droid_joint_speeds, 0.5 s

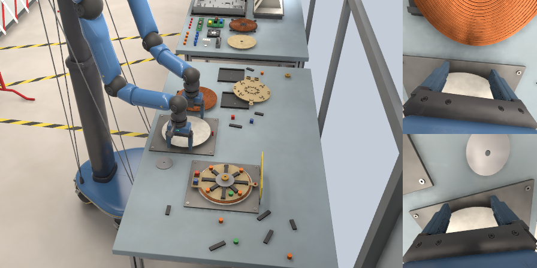R joints 16 6 93 -1 -99 -108, 458 -330 894, 0 -2 -100, -100 -2 0, 85. L joints -40 24 68 -1 -93 -49, 459 -101 892, 0 3 -100, 100 2 0, 85. Torso joints 795. Base. Camera 862 -1694 2174, -17 74 -65, 98 22 0

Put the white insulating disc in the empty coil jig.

[0.00, 0.00, -0.07, 0.00, 0.07, 0.00, 0.10, 0.00, 0.02, -0.09, 0.00, 0.07, 0.00, 0.11, 0.000, 0.000, 0.000, 0.000]
